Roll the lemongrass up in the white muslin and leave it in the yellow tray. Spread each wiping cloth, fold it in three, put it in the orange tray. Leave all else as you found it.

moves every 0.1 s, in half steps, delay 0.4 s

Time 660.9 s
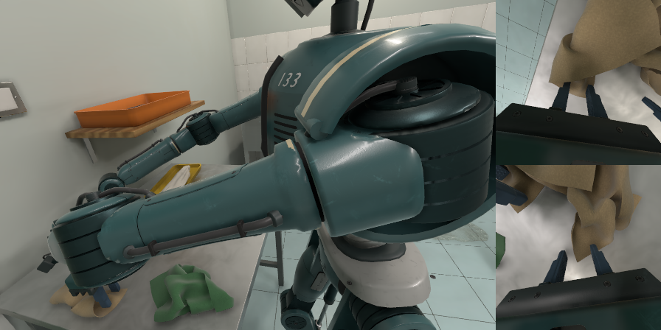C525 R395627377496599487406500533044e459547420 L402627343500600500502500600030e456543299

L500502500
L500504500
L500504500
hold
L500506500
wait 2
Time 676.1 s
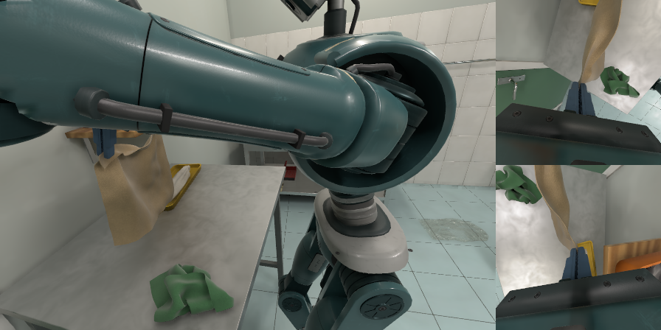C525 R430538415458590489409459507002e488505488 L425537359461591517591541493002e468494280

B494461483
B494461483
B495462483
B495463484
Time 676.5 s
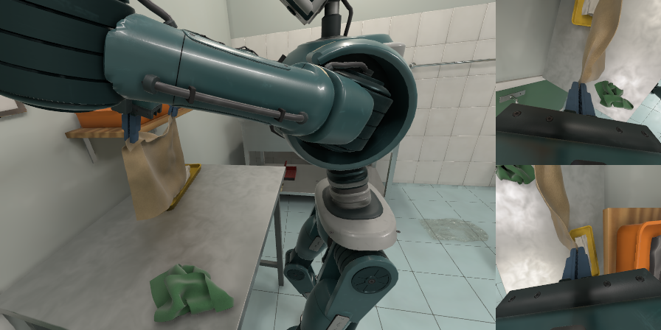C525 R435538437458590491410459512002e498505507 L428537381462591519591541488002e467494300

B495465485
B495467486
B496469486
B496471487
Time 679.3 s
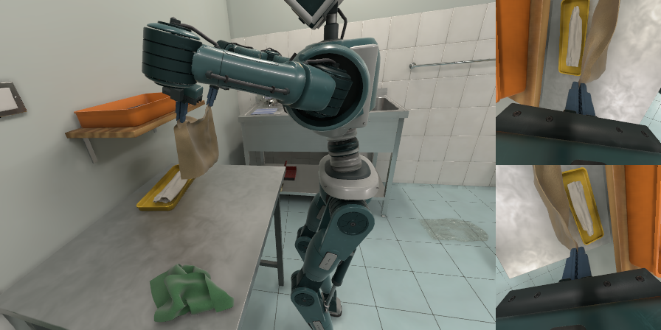C525 R452546492460591497411462525002e522509551 L437545437467592523589538475002e468499350

R511566494501502491500 L508568491494500494500
R537558485502500493500e503512503 L535558486494500494500
R555550481502500493500e512512511 L553550482494498494500
R561544481500502494500e515512512 L561544481
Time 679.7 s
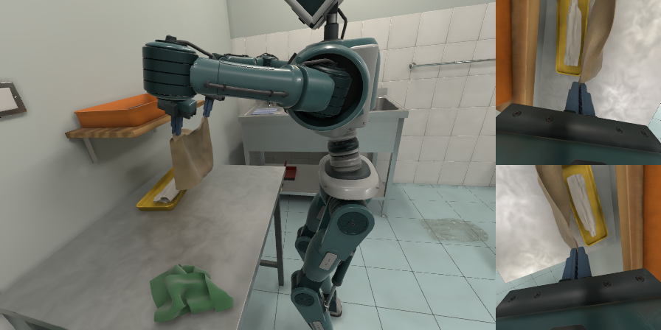C525 R446558494464593497410466526002e519515549 L431557437471593521591534475002e465505352

R562546483500502494500e515518512 L564546482496500495500
R560552484502500495500e509522508 L561552481496500495500
R556556485502500495500e506522506 L556554483497500497500
R554558484501502496500 L554556484497500497500
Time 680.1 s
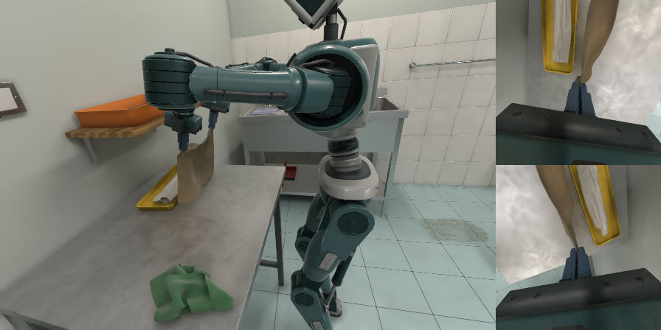C525 R455570491469595499408470526002e520518550 L439569434474595517592529474002e466508350

R554558484501502496500 L554558484497500497500
R554558484501500496500 L554558484497500499500
R552558486501500496500 L554558484497500499500
R552558486501500496500 L554556484497500497500
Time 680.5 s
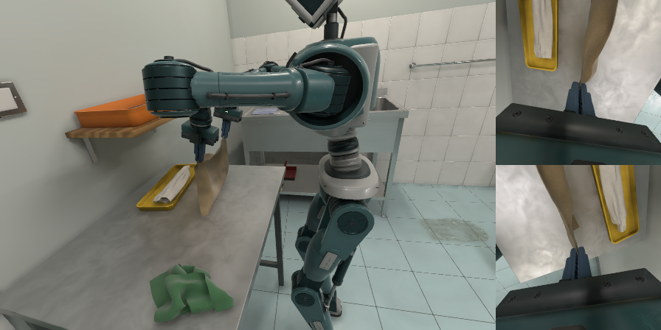C525 R468581487472596500407473526002e522523552 L451581430476596515593527474002e466512348

R554558484503500497500 L554558484495498498500e493526511
R554558484502502495500 L554558484495498498500
R554558484502502495500 L556558483495500498500
R554558484502500495500 L556558483495500498500
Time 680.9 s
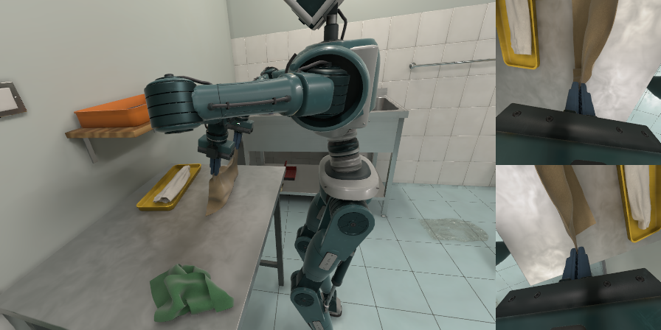C525 R479594484475597501407475526002e523529552 L463593427478597513593525474002e465519349

R554556484502500495500 L556556485495500498500
R552552486502502495500 L550552485497500497500
R549550488502502495500 L548550486497500497500
R544546487 L544546487497500497500
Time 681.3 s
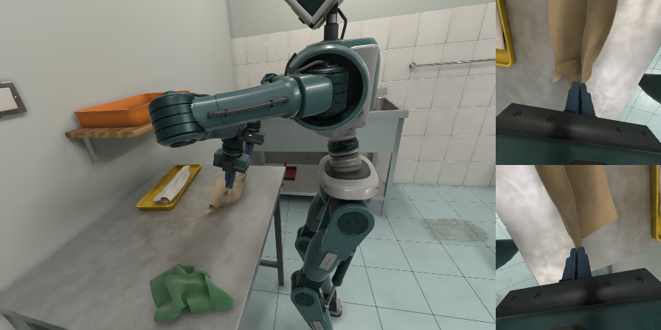C525 R491606481478597503406478526002e523537550 L475606423479597509594523473002e464527352

R538540487501500497500e498526488 L538540489497498497500
R535536490501500496500e498522488 L534534488
R529530492 L528530490499500498500
R525524493 L525526493499500496500
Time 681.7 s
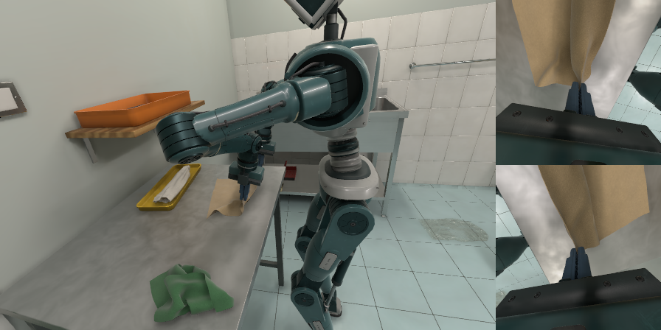C525 R502617478481598505406480527002e523545548 L486617421481598507594520473002e464536355

R519518494499500498500 L520518495e501512510
R511512496 L511510496
hold
hold
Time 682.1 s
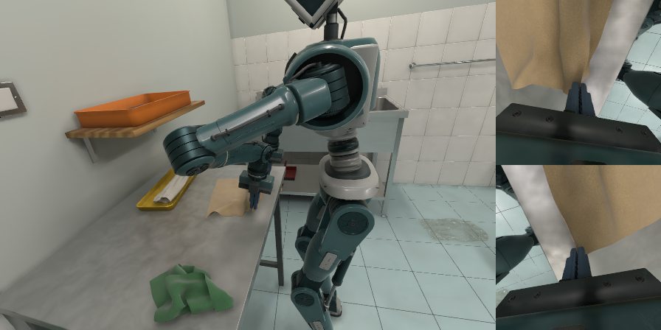C525 R509624476482598505405482527002e523550546 L493624418483598505595518474002e465542356

hold
hold
hold
L500498500498502494500
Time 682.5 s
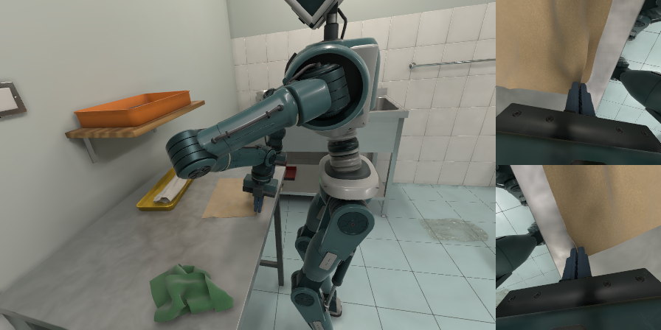C525 R511626475483598505405483527002e524551545 L495626418483599505595517474002e465543357

L502494499496502489500
L502488499495500485500
L501486502494500483500
L500484500493500479500
L502482499493500475500
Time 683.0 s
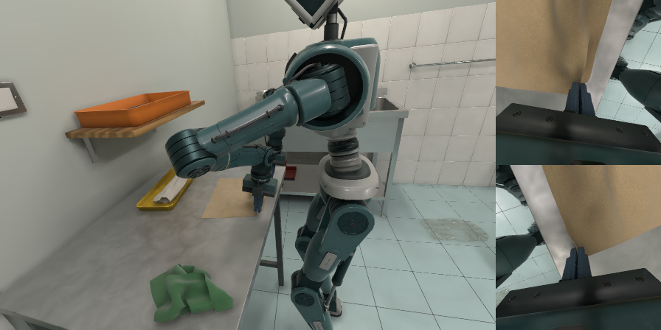C525 R511626475483598505405483527002e524551545 L495625418487599504595513473002e465541357

L502484499493500475500
L502490499493500475500
L502500499492500475500
L500508500492500477500
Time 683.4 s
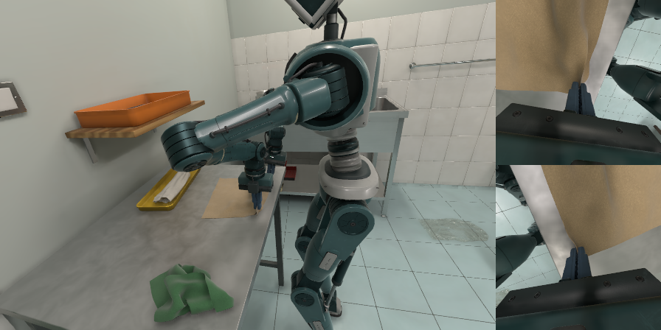C525 R511626475483598505405483527002e524551545 L495622418503600499596497472002e464537356

L498512501495500479500
L494516502497500486500
L489520504501500502500
L485522505503500516500
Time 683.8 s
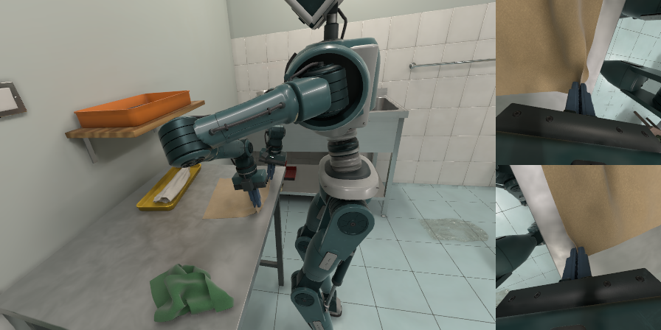C525 R511626475483598505405483527002e524551545 L495621418520598494594479473002e464536356

L489518504505500521500e498500505
L494512502507500521500
L496506501505500515500
L498502501504500511500
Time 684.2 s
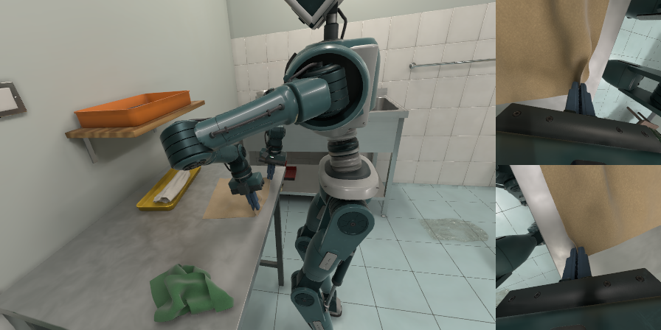C525 R511626475483598505405483527002e524551545 L493625419521598494594478473002e464538357

L498502501
hold
hold
hold
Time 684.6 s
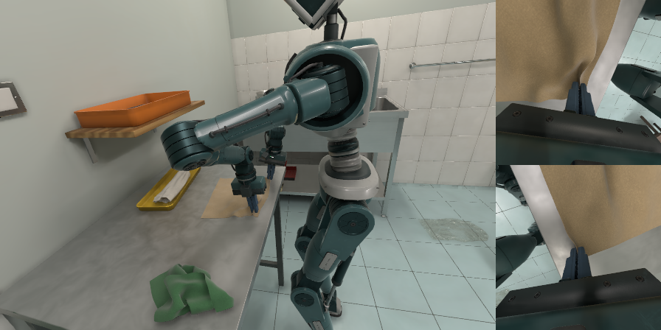C525 R511626475483598505405483527002e524551545 L492627419509600498596490473002e464538357

R502500499500500500532 L504500499501500502532
R504500499 L508500497499500504500
R506502498 L511500496500500506500
R508502497 L512500498503498508500
R508500497 L512500498503498508500
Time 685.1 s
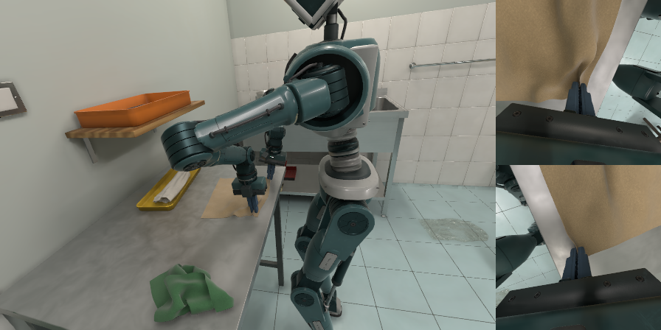C525 R511626475483598505405483527003e524551545 L492627419508600498596491473002e464538357

R508500497 L511500496502500506500
R508502499 L511502496502500506500
R506498500 L509500497
R506482498499500496500 L508486497499500503500
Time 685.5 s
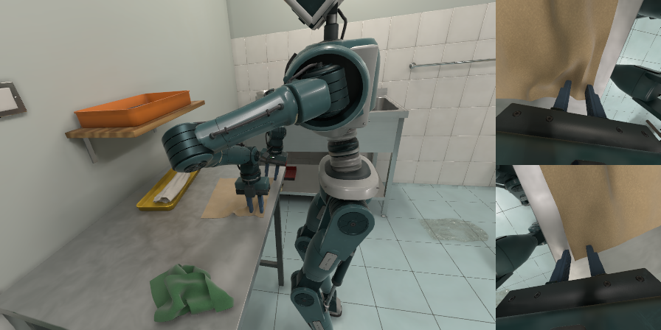C525 R512626475483598505405483527034e524552545 L494627418504600499596496473034e464539357

R503464497497500492500 L503470497
R497452499497498491500 L503458497
R488446502497496491500 L499450496
R464448506498494488500 L485448499502496499500e497458486
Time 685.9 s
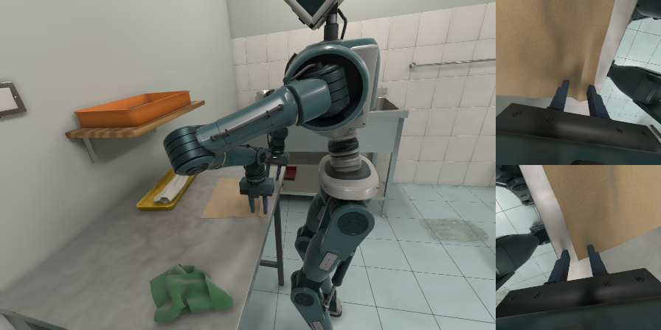C525 R514626475484599505405483527034e524552545 L497627418500600500596500473034e465540357

R444454509498492488500 L466452501500492500500
R432456511497490491500 L454456501500490500500
R431456513497490491500e483452499 L450456502500490500500
R428462512497492492500 L448460503500490500500
